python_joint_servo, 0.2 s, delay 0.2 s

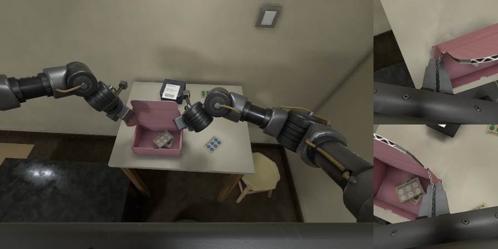R joints 53 11 -74 90 -57 -58 105, 564 14 164, 53 23 -82, 48 -88 6, 2. L joints 74 39 -97 94 -56 -23 103, 578 241 165, 31 -14 -94, -57 -82 -7, 2. Torso joints 906. Base. Head 0 56. Camera 121 0 789, 56 0 -83, 0 -100 0
right.servo_j([0.930, 0.196, -1.286, 1.574, -0.988, -1.017, 1.835])
right.gripper.move(0.002)
left.servo_j([1.295, 0.674, -1.689, 1.648, -0.977, -0.397, 1.805])
left.gripper.move(0.002)
torso.move(0.906)
base.move(0.000, 0.000, 0.000)
head.move(0.000, 0.980)

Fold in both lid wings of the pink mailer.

right.servo_j([0.837, 0.092, -1.199, 1.532, -1.045, -1.293, 2.062])
right.gripper.move(0.000)
left.servo_j([1.251, 0.651, -1.642, 1.701, -1.037, -0.546, 2.160])
left.gripper.move(0.000)
head.move(0.000, 0.979)
